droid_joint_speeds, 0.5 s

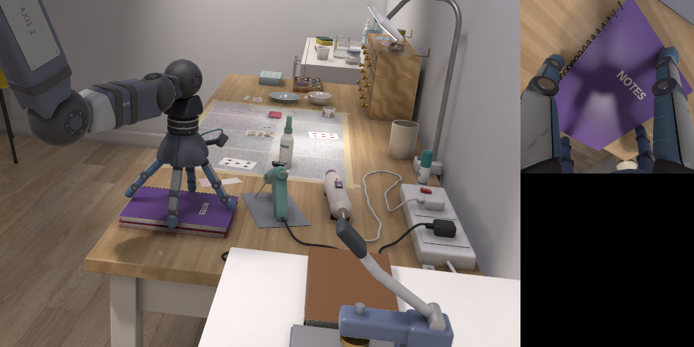R joints -3 14 88 -4 -102 151, 389 22 781, 2 -1 -100, -81 -59 -1, 150, tips 0 -86 147, 98 0 142, 0 86 147, -109 0 134. Torso joints 480. Base. Camera -345 -797 1281, 71 60 -36, 67 -74 7

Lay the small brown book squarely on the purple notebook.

[0.12, -0.33, 0.71, 0.08, -0.01, -0.28, 0.00, 0.000, 0.000, 0.000, 0.028, 0.000, -0.019, 0.000, 0.000, 0.000, -0.006, 0.000, -0.008, 0.000, 0.000, 0.000, 0.000]
